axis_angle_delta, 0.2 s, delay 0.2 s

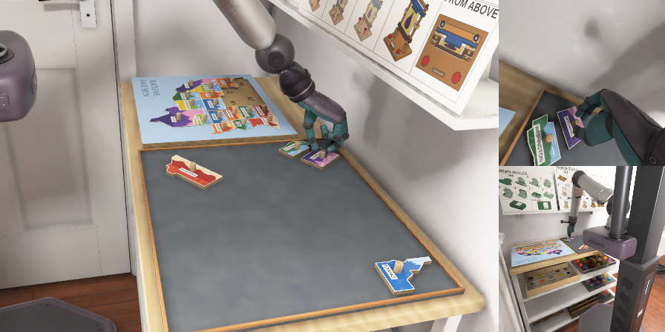R 707 -97 43, 5 -2 -100, 94 -35 5, 16, tips 15 31 124, 24 62 125, 6 63 125, -10 40 66, -21 39 60. Base. Camera 165 -879 511, 37 79 -49, 92 -39 6

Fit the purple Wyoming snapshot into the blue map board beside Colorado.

position: 0.0 -0.1 -1.4; gripper: 0.3; thumb: 0.0 0.7 0.0; index: 0.0 -0.8 0.0; middle: 0.0 -0.6 0.0; ring: 0.0 0.0 0.0; little: 0.0 0.0 0.0
base: 0.0 0.0 0.0
